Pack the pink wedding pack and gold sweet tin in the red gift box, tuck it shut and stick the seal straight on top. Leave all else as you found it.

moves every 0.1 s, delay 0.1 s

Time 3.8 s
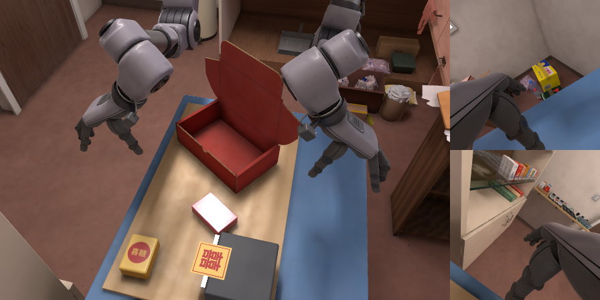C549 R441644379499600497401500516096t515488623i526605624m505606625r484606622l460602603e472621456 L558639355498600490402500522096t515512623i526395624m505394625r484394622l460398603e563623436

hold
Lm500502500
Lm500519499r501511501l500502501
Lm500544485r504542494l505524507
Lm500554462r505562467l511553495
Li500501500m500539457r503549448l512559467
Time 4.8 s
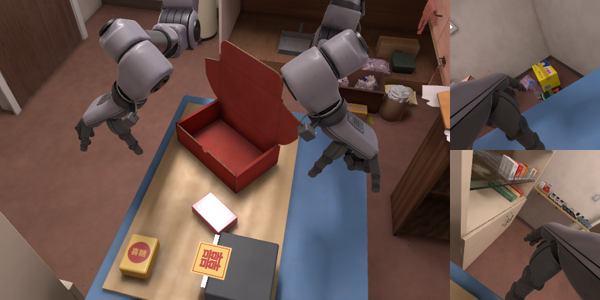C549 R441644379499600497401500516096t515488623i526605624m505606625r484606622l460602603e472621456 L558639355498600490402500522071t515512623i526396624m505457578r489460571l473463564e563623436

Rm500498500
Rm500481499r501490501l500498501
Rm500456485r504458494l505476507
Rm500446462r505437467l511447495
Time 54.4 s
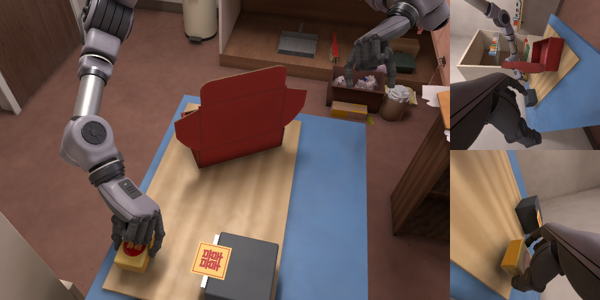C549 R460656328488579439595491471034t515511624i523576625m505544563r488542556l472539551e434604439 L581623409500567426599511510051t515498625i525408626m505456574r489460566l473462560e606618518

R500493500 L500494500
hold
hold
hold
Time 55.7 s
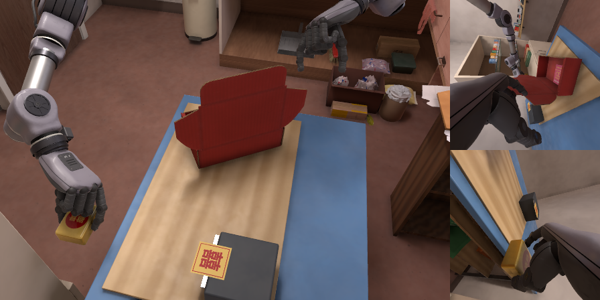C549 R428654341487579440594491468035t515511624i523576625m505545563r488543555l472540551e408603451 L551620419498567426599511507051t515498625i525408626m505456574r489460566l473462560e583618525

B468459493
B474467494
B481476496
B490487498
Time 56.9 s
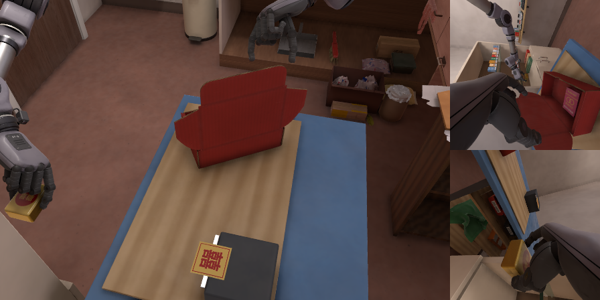C549 R403654351486579440594491466035t515511624i523576625m505545563r488543555l472540551e382603463 L528620427496567426599511505051t515498625i525408626m505456574r489460566l473462560e559618533

R513495510501496500500
R524491518502494500500
R533487525502491500500
R538485529502490500500
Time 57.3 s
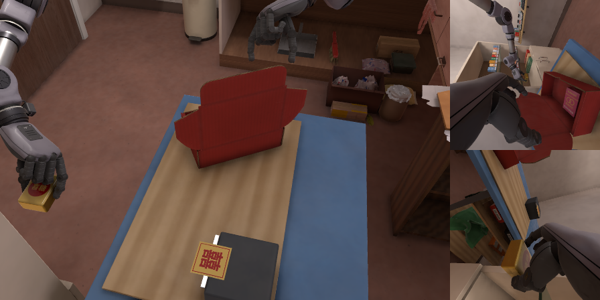C549 R411651357490580440596492472035t515511624i523576625m505545563r488543555l472540551e380604466 L528620427496567426599511505051t515498625i525408626m505456574r489460566l473462560e559618533

R539485530502489500500
R540485531502488500500
R540485531503489500500
R540486530503489499500
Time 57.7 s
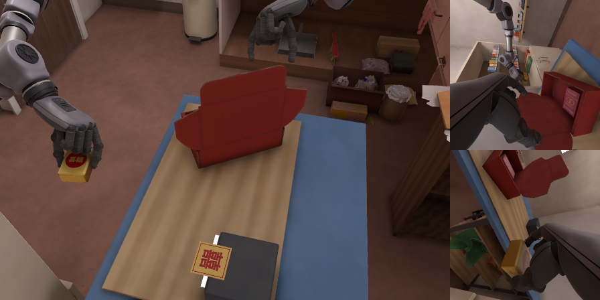C549 R430644372499581442599493490035t515511624i523576625m505545563r488543555l472540551e379605474 L528620427496567426599511505051t515498625i525408626m505456574r489460566l473462560e559618533

R542487530503489499500
R543490529503490500500
R543492527502490500500
R544495526502491499500
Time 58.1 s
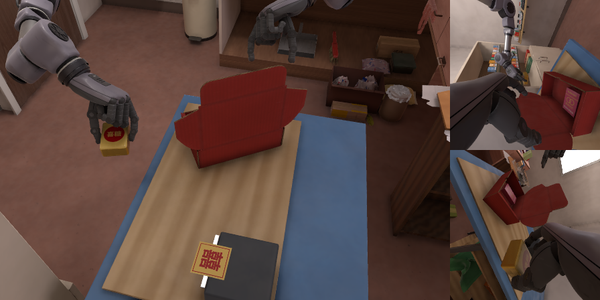C549 R448639385508583445600493504035t515511624i523576625m505545563r488543555l472540551e385610477 L528620427496567426599511505051t515498625i525408626m505456574r489460566l473462560e559618533

R546498526502492499500
R547501525502492500500
R547504524502493500500
R547505523502494499500
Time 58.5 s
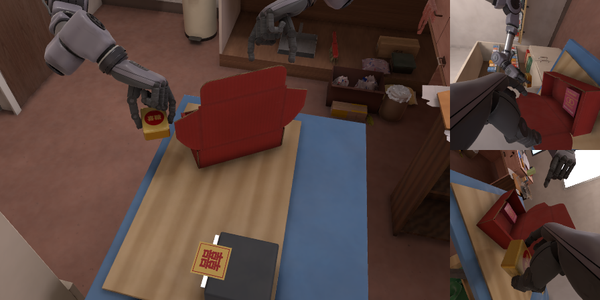C549 R469640396514584448599493515034t515511624i523576625m505545563r488543555l472540551e403618482 L528620427496567426599511505051t515498625i525408626m505456574r489460566l473462560e559618533

R546506522502494499500
R546507521502494500500
R543506520501494500500
R532504515501496500500
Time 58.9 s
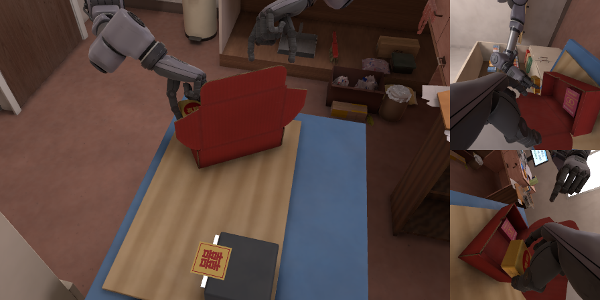C549 R488643406518585451597493524034t515511624i523576625m505545563r488543555l472540551e425622490 L528620427497567426599510505051t515498625i525408626m505456574r489460566l473462560e559618533

R519503509501498500500
R509501504
hold
R500500500
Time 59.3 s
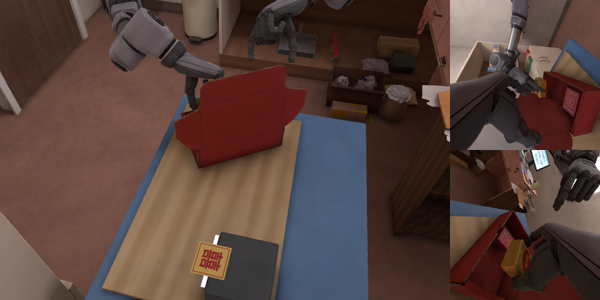C549 R494644408519586452596492525034t515511624i523576625m505545563r488543555l472540551e431622492 L528620427496567426599511505051t515498625i525408626m505456574r489460566l473462560e559618533

hold
R500501499500499499500
R501506496498499499500
R502513493495500498500
R503524491493500498500
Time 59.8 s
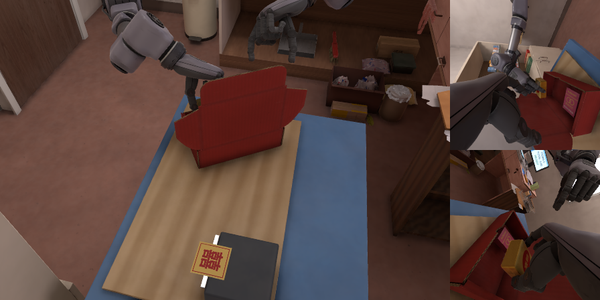C549 R494645407521584451596492526034t515511624i523576625m505545563r488543555l472540551e431622492 L528620427496567426599511505051t515498625i525408626m505456574r489460566l473462560e559618533

R504534491493500498500
R503535493494500498500
R501531497
R500523500
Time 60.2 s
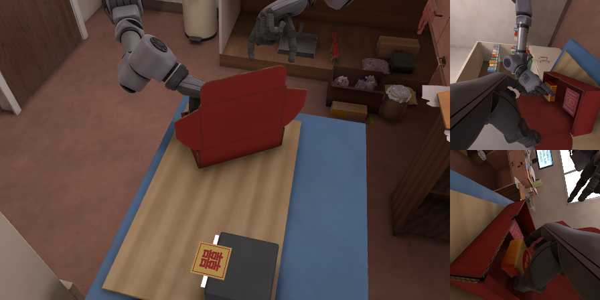C549 R496659404523579444596491527034t515511624i523576625m505545563r488543555l472540551e431622494 L528620427496567426599511505051t515498625i525408626m505456574r489460566l473462560e559618533

R500516500
R500508500
hold
hold
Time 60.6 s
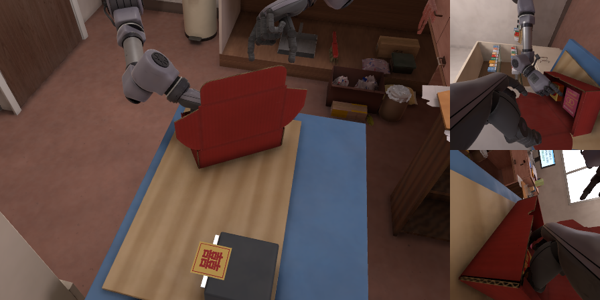C549 R496665404523579443596491527034t515511624i523576625m505545563r488543555l472540551e431622494 L528620427496567426599511505051t515498625i525408626m505456574r489460566l473462560e559618533

Rt502511499i499488498 L501500499501500503500t500499500i500502500
Rt501504500i500496500 L502499498502499506500t500496500i500506500
Rt500499500i500501500 L504499496504499510500t500492500i499509500
L506499495506499514500t500490500i499510500
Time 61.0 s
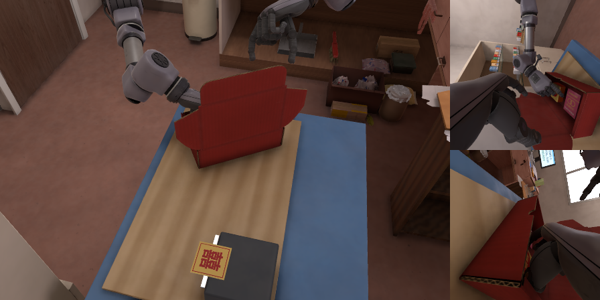C549 R496665404523579443596491527035t515510624i523576626m505545563r488543555l472540551e431622494 L528620426494568427599515505049t515497625i524411626m505456574r489460566l473462560e559617533

Rt500499500i500501500 L507498494507499516500t500489500i499510500
R500499500 L506498494507498517500t500490500i499510500
R500495500t500497500i500503500 L506499494507498517500t500491500i499510500
R500490500t500494500i501508500m500499503r500499503l500499502 L506499494507499517500t500493500i500505500
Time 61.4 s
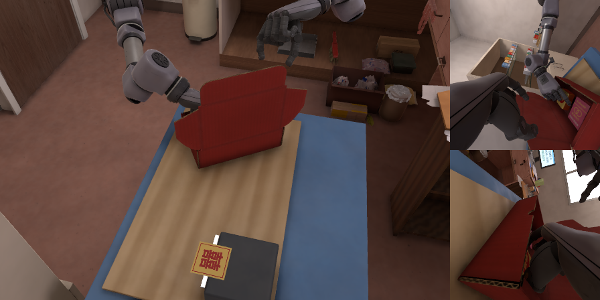C549 R496664404523579443596491527038t515508624i523579626m505545563r488543555l472540551e431622494 L530619424477571434591539510027t515483625i523425626m505456574r489460566l473462560e563617529

R500481500t500496500m500499506r500499505l501498505 L506499493507499517500t500492500i500505500
R500473500t500499500m500500506r500499505l501498506 L506499493507498517500t500498499i500505499l500500499
R500467500t500502500m500500506r500499506l500499505 L506499494507498517500t501484496i498519495m500500498r500500498l500500498
R501467500500499500500m500500505r500499505l500500504 L506499495507498517500t500499500i500502500m500501500r500500499l500500499
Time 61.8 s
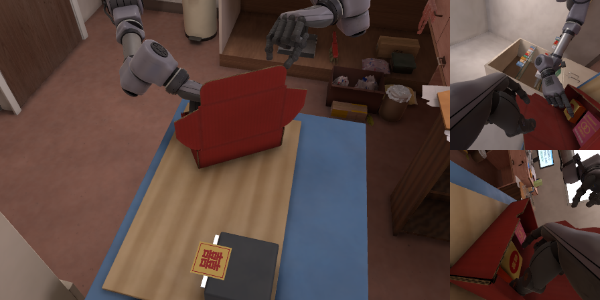C549 R496655404523579443596491527045t515505625i524586626m505544569r488542561l473538556e431622494 L532619421459570441578560518016t515476624i522434625m505456574r489460566l473462559e563617526

R503475503499494499500m500499504r500499504 L506500494507498517500t500492499i499505499m500500499
R504487506498490498500 L506500494507498517500t499505502i501492503m500500501r500500501l500500501
R505496508498487497500 L506500494507499517500i500495501
R506501509498486497500m500500501r500500501 L506500494507499518500
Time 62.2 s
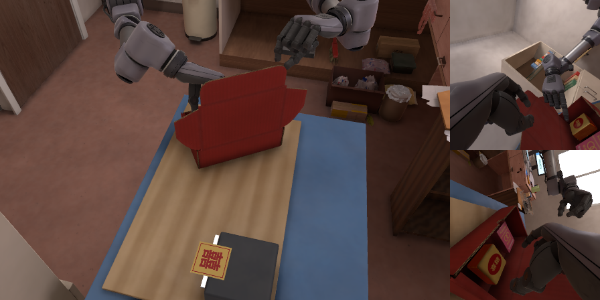C549 R497646405528578444593491534043t515506625i524586626m505543573r489540565l473538559e431622492 L534618419445564446562574525006t515469624i522439624m505457573r489460565l473463559e562618524

R506502508498486497500 L506500494507498517500t500502500i500498500
R506502508498487498500 L505500494507498517500
R506502508498487498500 L505500494507498517500
R506503508498486497500 L506500494507498517500
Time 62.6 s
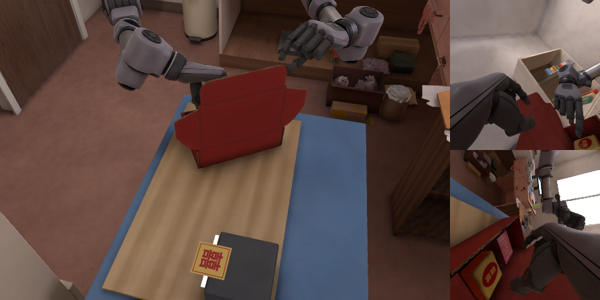C549 R500646410544574449583488555043t515506625i524586626m505543574r489540566l473538559e432622489 L536618417429551452537586536014t515474624i522433625m505457574r489460566l473462559e558619520

R506503508498486497500 L506500495507499517500
R506502508497487498500 L505500495507499517500
R507501507498487498500 L505501494507498516500
R507502508498486498500 L505501494507498517500
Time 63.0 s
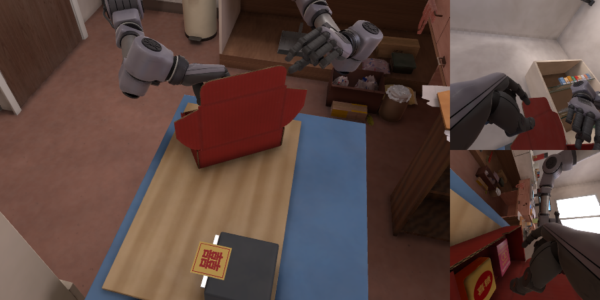C549 R503647413555571456571488569043t515506625i524586626m505543574r489540566l473538559e433622487 L538617415419538455517588544014t515474624i522433625m505457574r489460566l473462559e556619518

R506502507498487498500 L505501495507499517500
R505502506499490498500 L504501496507499515500
R504501505499492498500 L503501497505499512500
R503500503499495499500 L502500497503499508500
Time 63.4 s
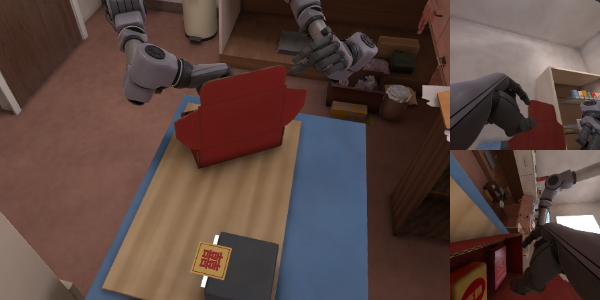C549 R506648416565568465557488581043t515506625i524586626m505543574r489540566l473538559e435621483 L540617413413522456494584553014t515474624i522433625m505457574r489460566l473462559e553620517

hold
hold
hold
Ri500499500 L498503495t500502500i500498500
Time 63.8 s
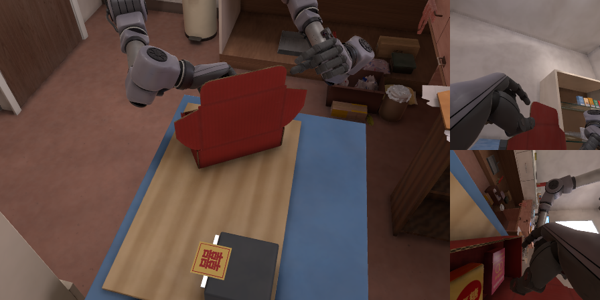C549 R507648417567567467553488584043t515506625i524586626m505543574r489540566l473538559e436621482 L541617412412517456488582556014t515474624i522433625m505457574r489460566l473462559e551620516

Rt500503500i500495500 L496505489
Rt500507500i499492500 L493507482
R500501500t500510500i499490500 L490509479
R500505500t500509500i500495500 L484508483
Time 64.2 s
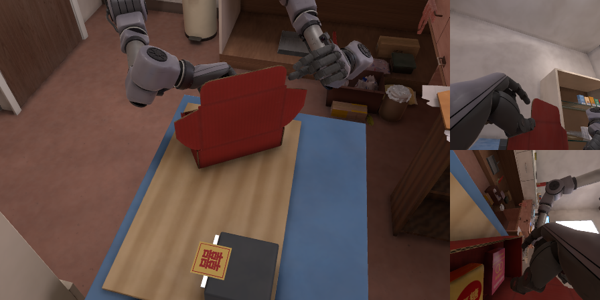C549 R507648417567567467553488584036t515511625i523580626m505543574r489540566l473538559e436621482 L538619406412517456488582555016t515476624i522432625m505457574r489460566l473462559e549620509

R501510500t500498500 L481505490501499500500
R502514501t500502500i499494499m500500499r500500499 L482504494
R503515502t500498500i500498500m500501500r500499500 L486503496500500499500
R502514501t500503500 L492500498495499494500
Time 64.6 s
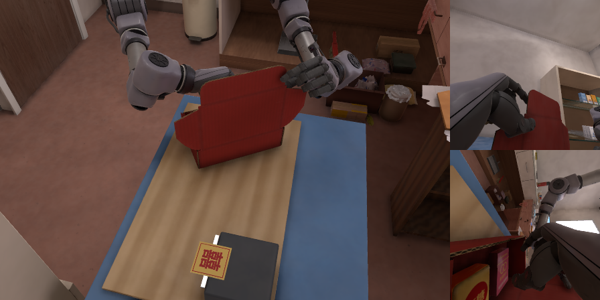C549 R507653417567567467553488584028t515515625i523573625m505543574r489540566l473538559e436621483 L531622402412517455487582556017t515476624i522432625m505457574r489460566l473462559e543620506

R502512500t500504500i500498500 L495498502491498488500
R501507501t500510499i499492499m500500498r500501498l500500498 L497497504490497485500
Rt500502500i500501500m500499500r500501500l500500501 L497498504489496485500
Ri501505500l500500501 L497498503489496486500
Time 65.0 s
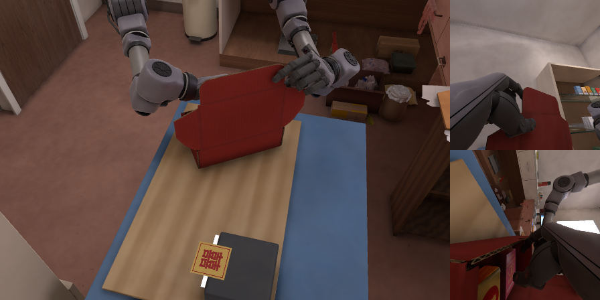C549 R508657418567567467553488584020t515521624i522569625m505544573r489540565l473538558e436621483 L529621402418526450501589545017t516476624i522431625m505457574r489460566l473462559e544621508

Ri501507500m500500501r500500501 L496498503488497486500t499499500
Ri501506500 L497499503486497488500
L497500504485498489500t497498499
Ri500504501 L497500504484499490500t495497499
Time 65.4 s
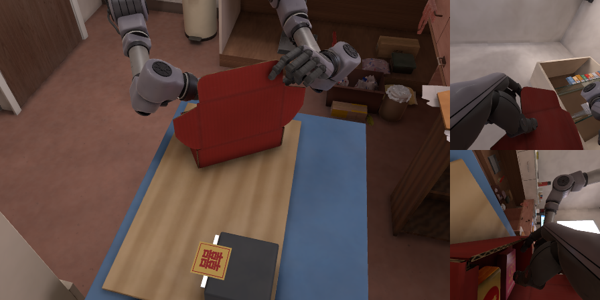C549 R508657417567567467553488584025t515519625i523574625m505544574r489540566l473538560e436621483 L528621403426531440516595528018t520477625i522431625m505457574r489460566l473462559e543621509

Ri500504501 L497501503484498490500t493497499
L497501502483498490500t494494499i499505499
L497501503483498490500t496488497i499512497m500500497r500500498l500500498
L498501503483498490500t496481495i498518494r500500497
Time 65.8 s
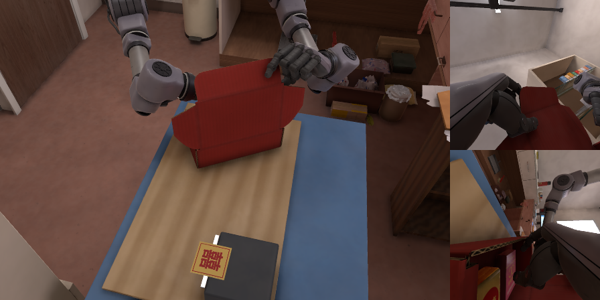C549 R508657417567567467553488584026t515519625i523575626m505544574r489540566l473538560e436621482 L527621405431527433528595510017t520476624i522431625m505457574r489460566l473462559e543621509

Ri500502500 L498502503483499490500t496483496i499516495m500500497r500500497l500500497
L498502503482499491500t495493498i499509497m500500497r500500497
R500501501500499500500 L499504504483499491500t495503501i500504499m500500497r500500497l500500498
L498504504483499492500t495507502i500502500m500500497r500500497l500500498
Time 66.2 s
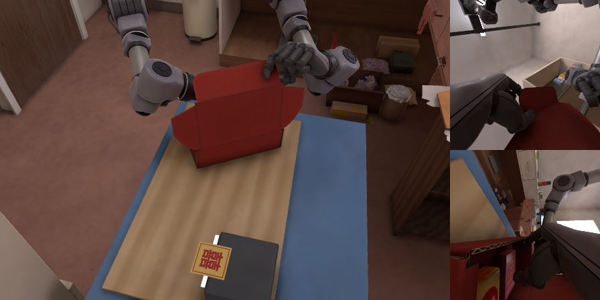C549 R508657417567567467553488584026t515519625i523576626m505544574r489540566l473538560e436621483 L526621406436519426541590487001t521463621i522437624m505456570r489460562l473462556e543621508

L499504504483499492500t494509502i501500500m500500497r500499497l500500498
Ri500501500 L498505503483499491500t494510503i500499500l500499498
L498506503483499491500t494511502i500498500r500499500l500499499
L499506503483499491500t494512503m500500502r500500502l500499501
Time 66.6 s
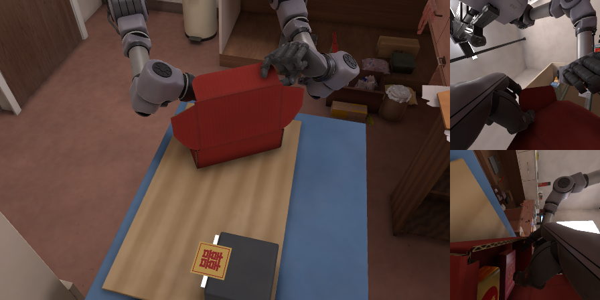C549 R508657417567567468553488584026t515519625i523575626m505544574r489540566l473538560e436621482 L526622407439506421554576464002t521463621i522435625m505456566r488459558l473462554e544620505

Ri500501499 L499506502484500491500i500498501m500500503r500500503l500500502
Ri500500499 L499506502484501491500m500500503l500500502
L499507502484501490500i500499500m500500503r500500502l500501502
R499500502 L499507502484501490500r500501502
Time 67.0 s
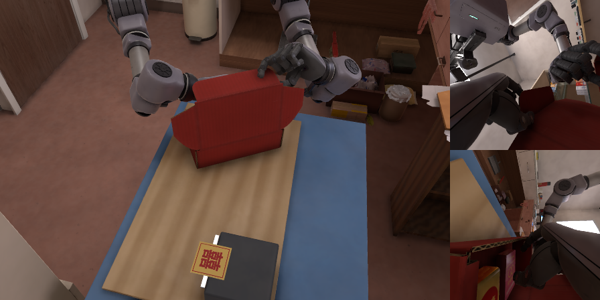C549 R508657417567567468553488584025t515519625i523574625m505544574r489540566l473538560e436621482 L525623408439494421562558448006t518465622i522433626m505457569r489459561l473462556e546619502

L500506501485500490500t497510502i500499500m500500502l500500502
L500505501491500494500r500500502
Ri500502501 Ll500500501
Lm500500501r500500501
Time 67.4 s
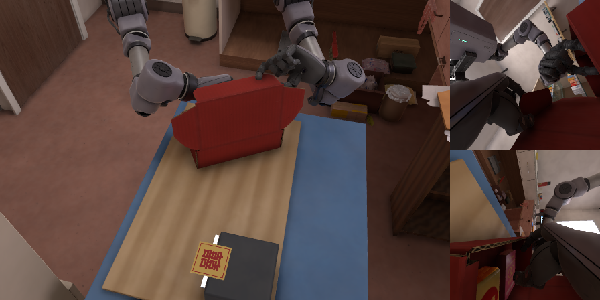C549 R508656417567567468553488584025t515519625i523574625m505544574r489540566l473538560e436621482 L525624408438487423567542439010t517469623i522431626m505457572r489460564l473462558e547619500

hold
L501502500502501500500
L500500498507502503500t499507501
L500499495513502506500
L500498496516502508500
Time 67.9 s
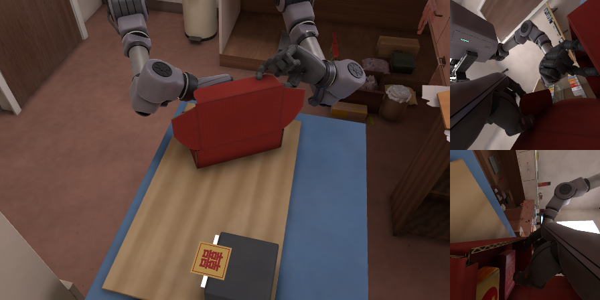C549 R508656417567567468553488584025t515519625i523575626m505544574r489540566l473538560e436621482 L525624408437490423565547440012t516471623i522431626m505457572r489460564l473462558e547618499

L500498498516501509500
L500498498517499509500
L500497498517499509500l500500501
L500498498517500508500
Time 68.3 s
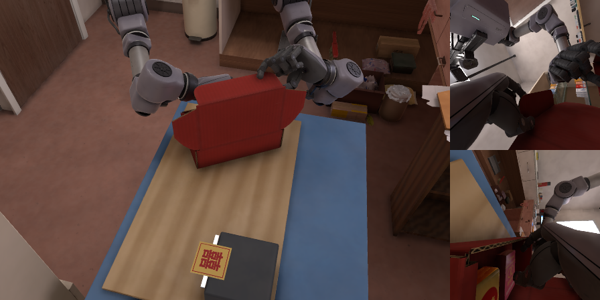C549 R508656417567567468553488584025t515519625i523574626m505544574r489540566l473538560e436621482 L525623406437500422557568454015t516473624i522431626m505457572r489460564l473462558e545619502

L501498498517501508500
L501497498517501508500
R499500501 L501498497517501507500t500499500i500503499l500500499
R499494501 L501498497517502507500t500497500i500506499m500500498r500500499l500500498
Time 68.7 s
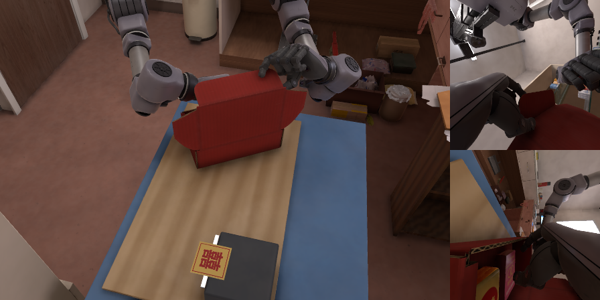C549 R508656417567567468553488584025t515519625i523575626m505544574r489540566l473538560e436621482 L526622405436512424548583472017t516475624i523430626m505457572r489460564l473462559e544620504

R497486500 L501498497516501508500t500500501i500501500m500500502r500500502l500500501
R490477494499503497500 L502498497516501508500t499502500i500501500
R481472488498506494500i500499500 L503498498515501507500
R473476483497509491500 L505496500509499503500
